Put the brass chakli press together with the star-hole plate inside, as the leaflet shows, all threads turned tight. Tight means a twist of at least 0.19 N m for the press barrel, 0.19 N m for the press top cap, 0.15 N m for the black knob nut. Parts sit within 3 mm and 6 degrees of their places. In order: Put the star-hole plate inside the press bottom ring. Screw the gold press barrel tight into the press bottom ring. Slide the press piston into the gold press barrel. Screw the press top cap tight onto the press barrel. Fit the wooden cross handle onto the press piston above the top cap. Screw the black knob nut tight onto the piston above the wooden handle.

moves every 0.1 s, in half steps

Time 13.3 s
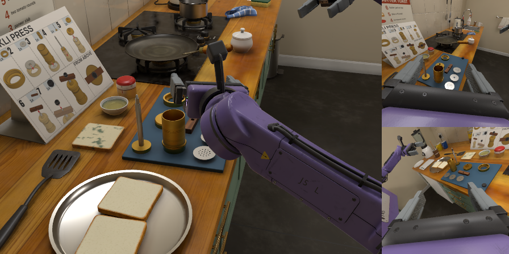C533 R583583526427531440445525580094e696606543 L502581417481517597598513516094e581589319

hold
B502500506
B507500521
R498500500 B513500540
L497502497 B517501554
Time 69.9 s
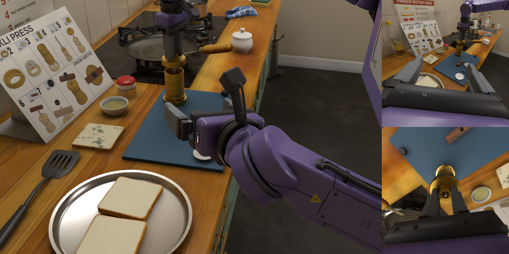C533 R484612519500600499439500420027e566546535 L500581392462517591593513536094e597590312

R502512500
R502512500
R502510500
R500510500
R500510500
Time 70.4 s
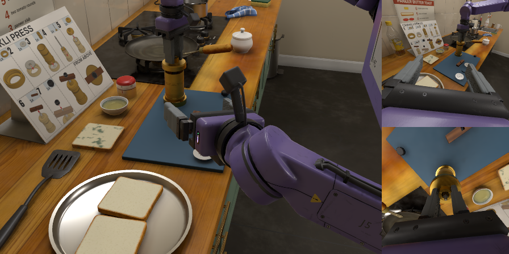C533 R485615519500600499439500420027e566548536 L500581392462517591593513536094e597590312

R500512500
R502512498
R502512500
R502510500
R500510500
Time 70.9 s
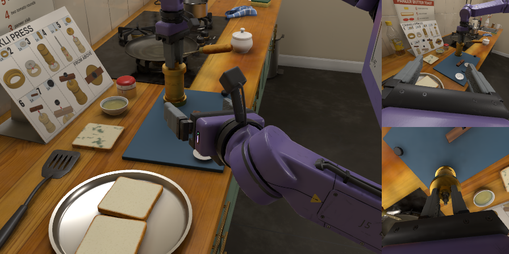C533 R485619519500600499439500420027e566549536 L500581392462517591593513536094e597590312

R500510500
R500510500
hold
R502506500
hold
hold
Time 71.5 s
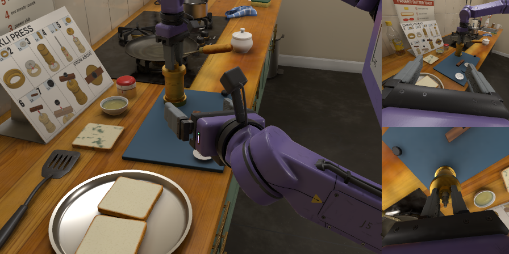C533 R484620519500600500439500420027e565550536 L500581392462517591593513536094e597590312

R502506500500546500500
R502506500500594500500
R502506500500630498500
R502506500500638498500
R502506500500638498500
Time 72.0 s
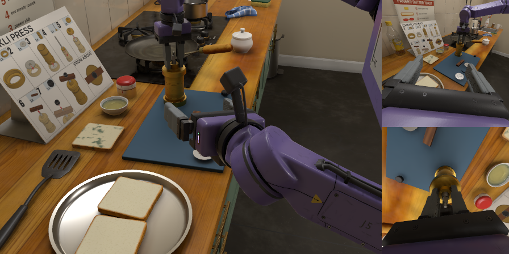C533 R484620519500600500403500475027e565550536 L500581392462517591593513536094e597590312

R502506500500638500500e499494496
R502506500500640500500
R502506500498640500500
R502506500498640498500
R502506500498638498500
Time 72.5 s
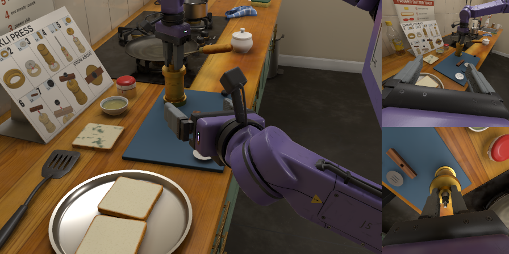C533 R484620519499600500425500566027e565549535 L500581392462517591593513536094e597590312

R502506500500638498500
R502506500500638498500
R502506500500640498500
R502506500500640498500e499494494
R502506500500640500500
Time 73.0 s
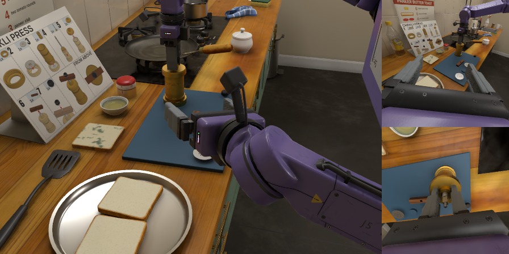C533 R484620519500600500532500595027e565548534 L500581392462517591593513536094e597590312

R502506500500638500500
R502506500498638500500
R502506500498638500500
R502506500498640500500e498494491
R502506500498640498500
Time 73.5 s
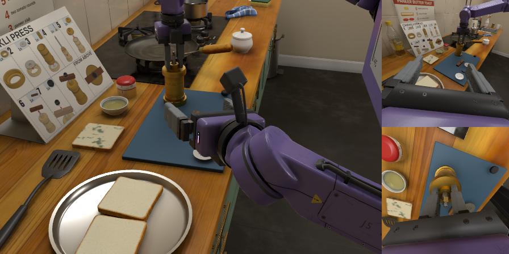C533 R484620519500600500599500517027e565547533 L500581392462517591593513536094e597589312

R502506500498640498500
R502506500500638498500
R502506500500638498500
R502504500500640500500
R502502500498640500500
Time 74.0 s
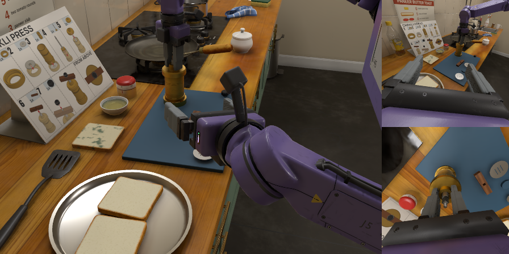C533 R484620519500600500562500421027e565545532 L500581392462517591593513536094e597590312

R502498500498632500500
R502498500498590498500
R502498500498544498500
hold
R502496500500502500500
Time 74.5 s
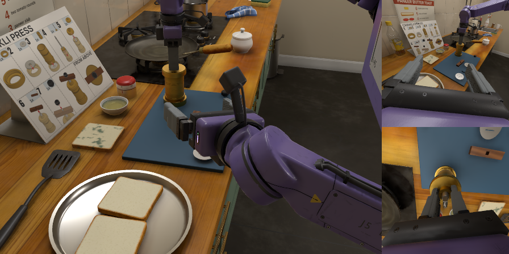C533 R484620519500600500505500400027e565544531 L500581392462517591593513536094e597590312

hold
hold
R502498500500500500512
hold
R502500500500492500500
R500500500500454500500
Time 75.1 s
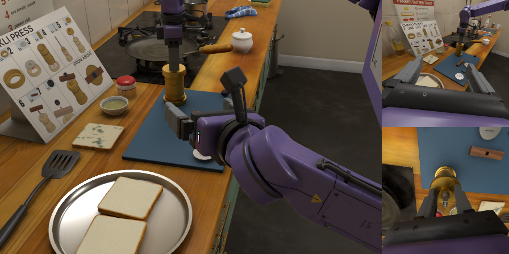C533 R485620519500600500505500400039e565544531 L500581392462517591593513536094e597590312

R500498500500410500500
R500498500500378500500
R502498500500368500500
R500500498500366500500e500502502
R500500500500364500500
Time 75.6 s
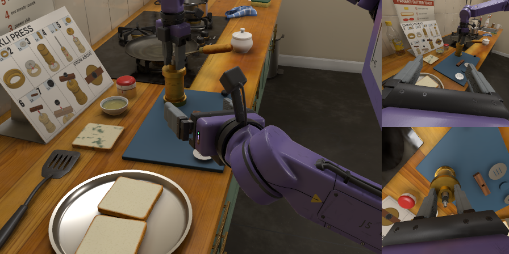C533 R485620519500600500579500438039e565545532 L500581392463517591593513536094e597590312

R500500500500364500500
R500500500500366500500
R500500500500366500500
R500500500500366500500
R500500500500366500500
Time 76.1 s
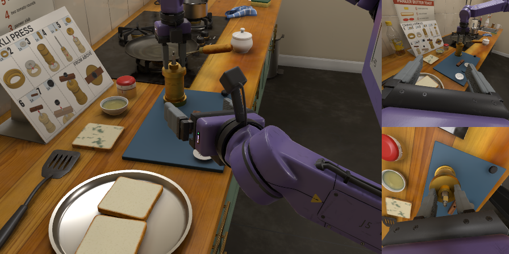C533 R485620519500600500592500538039e565547533 L500581392462517591593513536094e597589312

R500500500500366500500
R500500500500364500500
R500500500500364500500
R500500500500366500500
R500500500498366502500
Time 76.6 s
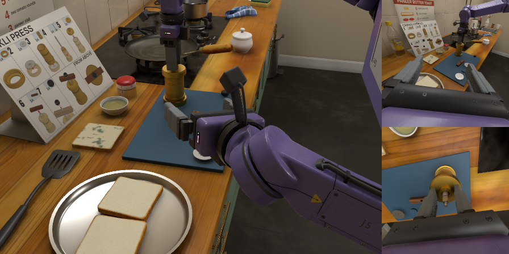C533 R484620519500600500523500597039e565548534 L500581392462517591593513536094e597589312

R502500500498366500500
R502500502500366500500e502498500
R500500500500366500500
R500500500500366502500
R500500500500364500500
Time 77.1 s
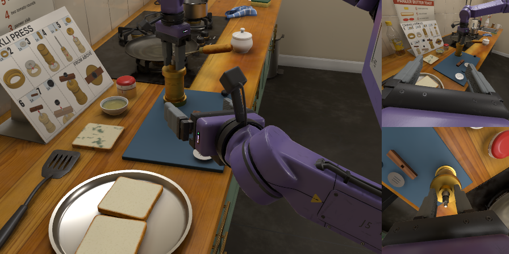C533 R485620519500600500420500560039e565548535 L500581392462517591593513536094e597590312

R500502500500372500500
R500502500500412500500
R500502500500458500461
R500502500500488500500
hold
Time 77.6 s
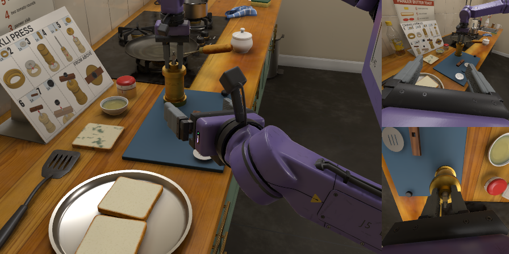C533 R484620519500600500400500504027e565549535 L500581392462517591593513536094e597590312

hold
R502500500500508500500
R502502500500548500500
R502504500500592500500
R502504500500622500500
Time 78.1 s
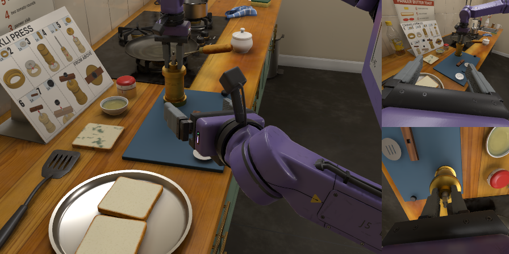C533 R484620519500600500402500520027e565549535 L500581392462517591593513536094e597590312

R502506500500632500500
R502506500500636500500
R502506500500636500500e499494496
R502506500500636500500
R502506500500636500500
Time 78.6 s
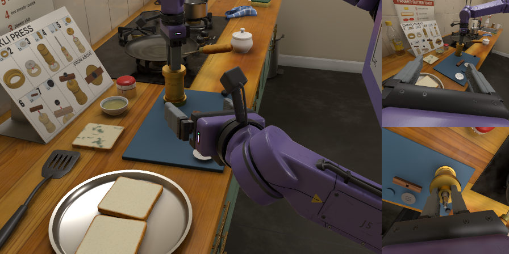C533 R484620519500600500466500594027e565548535 L500581392462517591593513536094e597589312

R502506500498636498500
R502506500498636498500
R502506500498636498500
R502506500500636500500
R502506500500636500500e499492494
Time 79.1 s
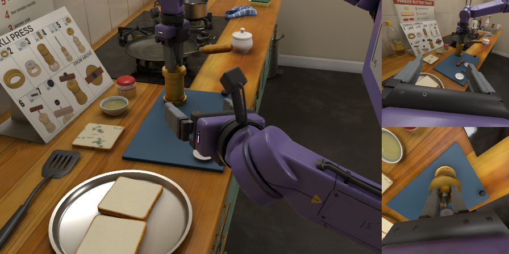C533 R484620519500600500565500576027e565548534 L500581392462517591593513536094e597589312

R502506500500636500500
R502506500500636498500
R502506500500636498500
R502506500500636498500
R502506500498636500500
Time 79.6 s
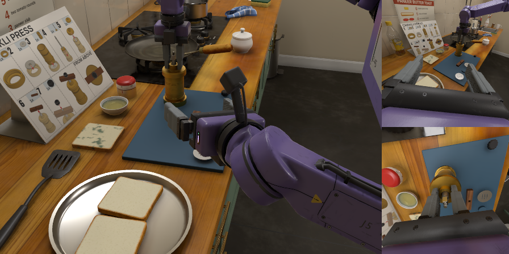C533 R484620519500600500598500481027e565546533 L500581392462517591593513536094e597590312

R502506500498636500500
R502506500498634500500
R502504500500636498500e499492487
R502502500500628498500
R502500500500590498500
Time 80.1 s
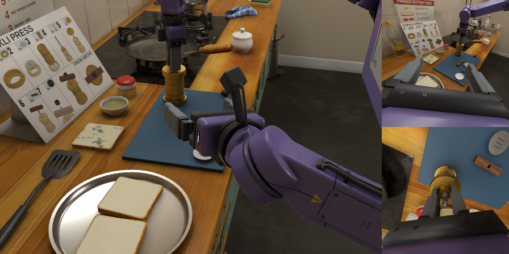C533 R484620519500600500533500406027e565545531 L500581392462517591593513536094e597590312

hold
hold
R502500500500502500500
hold
hold
R502500500500500500512
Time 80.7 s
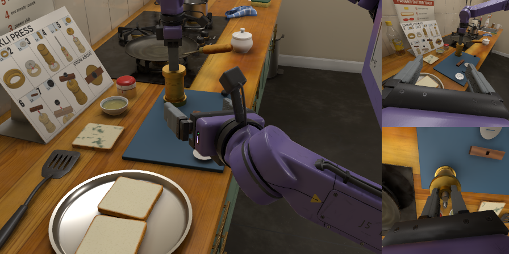C533 R484620519500600500505500400027e565544531 L500581392462517591593513536094e597590312

hold
hold
hold
R500500500500494500500
R500498500500454500500
R500496500500410500500
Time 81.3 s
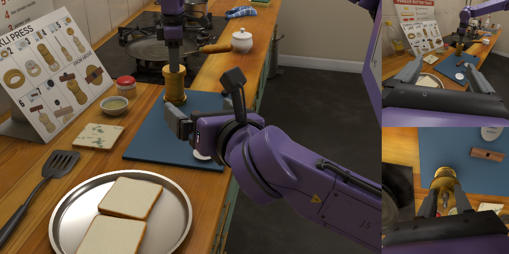C533 R485620519500600500512500401039e565544531 L500581392462517591593513536094e597590312

R500496500500378500500
R500498500500368500500
R500500500500366500500
R500500500500364500500
R500500500500364500500
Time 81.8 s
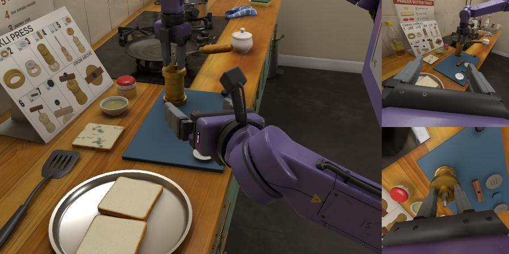C533 R485620519500600500590500457039e565546533 L500581392462517591593513536094e597590312

R500500500500366500500
R500500500500366500500
R500500500500366500500
R500500500500366500500e500500500
R500500500500366500500
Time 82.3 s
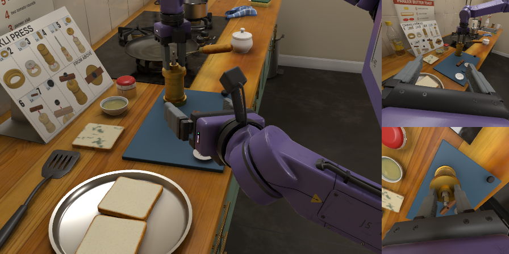C533 R484620519500600500582500557039e565547534 L500581392462517591593513536094e597590312

R500500500500366500500
R500500500500364500500
R502500500500364500500
R502500502500366500500
R500500500498366500500
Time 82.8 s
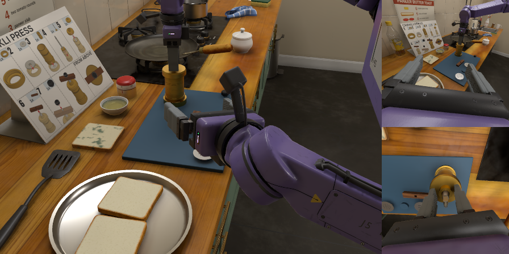C533 R485620519500600500491500600039e565548535 L500581392462517591593513536094e597589312

R500500500498366500500
R500500500500366502500
R500500500500366502500
R500502500500366500500
R500504500500372500500
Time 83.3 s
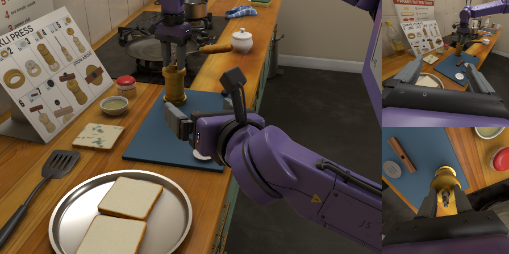C533 R485620519500600500409500543039e565549536 L500581392462517591593513536094e597589312

R500504500500412500500
R500502500500456500461
hold
hold
hold
